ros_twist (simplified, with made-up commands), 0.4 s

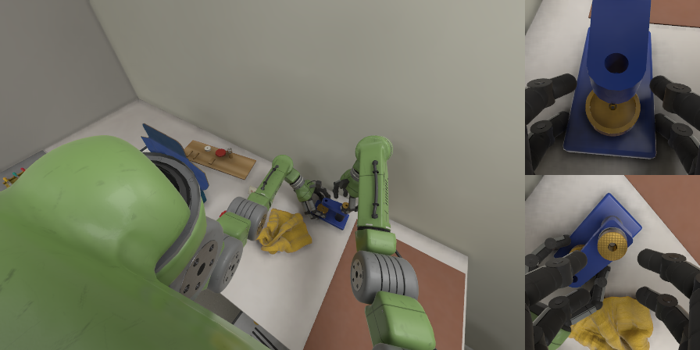R 580 67 1013, 0 -1 -100, -61 -80 1, 41, tips 18 -28 146, 18 29 147, -18 29 147, -18 -29 147. L 585 128 888, 15 -77 -62, -98 -19 0, 59, tips 18 38 147, 18 -37 146, -18 -44 147, -18 43 147. Base. Head 39 51. Camera 94 49 1654, 48 39 -78, 63 -78 0

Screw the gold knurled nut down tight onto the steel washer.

right_twist: {linear: {x: -0.001, y: -0.001, z: -0.007}, angular: {x: 0.00, y: 0.00, z: 0.00}}
right_gripper: {position: 0.041}
right_thumb: {thumb_x: 0.000, thumb_y: 0.000, thumb_z: 0.000}
right_index: {index_x: 0.000, index_y: 0.000, index_z: 0.000}
right_middle: {middle_x: 0.000, middle_y: 0.000, middle_z: 0.000}
right_ring: {ring_x: 0.000, ring_y: 0.000, ring_z: 0.000}
left_twist: {linear: {x: 0.000, y: 0.000, z: 0.000}, angular: {x: 0.00, y: 0.00, z: 0.00}}
left_gripper: {position: 0.059}
left_thumb: {thumb_x: 0.000, thumb_y: 0.000, thumb_z: 0.000}
left_index: {index_x: 0.000, index_y: 0.000, index_z: 0.000}
left_middle: {middle_x: 0.000, middle_y: 0.000, middle_z: 0.000}
left_ring: {ring_x: 0.000, ring_y: 0.000, ring_z: 0.000}
cmd_vel: {linear: {x: 0.000, y: 0.000}, angular: {z: 0.000}}
head: {pan: 0.00, tilt: 0.00}
